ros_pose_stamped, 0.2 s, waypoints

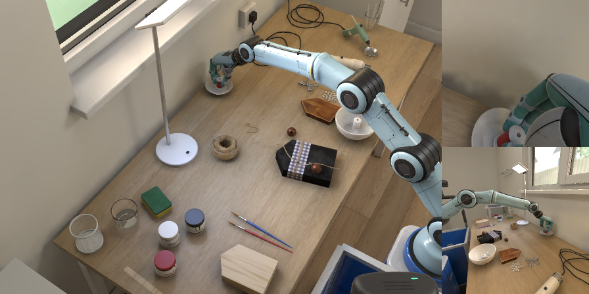R 450 952 48, 1 7 -100, 19 98 7, 9, tips 18 43 148, 28 70 149, 8 69 149, -12 51 67, -26 49 61. Camera -764 165 1346, 55 35 -76, 54 -84 0
pose: {position: {x: 0.4497, y: 0.9517, z: 0.0484}, orientation: {x: 0.093, y: 0.995, z: 0.034, w: 0.003}}
gripper: {position: 0.0085}
thumb: {thumb_x: 0.0183, thumb_y: 0.0432, thumb_z: 0.1477}
index: {index_x: 0.0279, index_y: 0.0704, index_z: 0.1487}
middle: {middle_x: 0.0075, middle_y: 0.0687, middle_z: 0.1489}
ring: {ring_x: -0.0123, ring_y: 0.0507, ring_z: 0.0668}
little: {little_x: -0.0260, little_y: 0.0494, little_z: 0.0606}

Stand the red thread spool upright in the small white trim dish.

pose: {position: {x: 0.4498, y: 0.9519, z: 0.0419}, orientation: {x: 0.093, y: 0.995, z: 0.035, w: 0.003}}
gripper: {position: 0.0000}
thumb: {thumb_x: 0.0193, thumb_y: 0.0531, thumb_z: 0.1448}
index: {index_x: 0.0270, index_y: 0.0659, index_z: 0.1473}
middle: {middle_x: 0.0073, middle_y: 0.0630, middle_z: 0.1462}
ring: {ring_x: -0.0125, ring_y: 0.0511, ring_z: 0.0666}
little: {little_x: -0.0255, little_y: 0.0493, little_z: 0.0605}
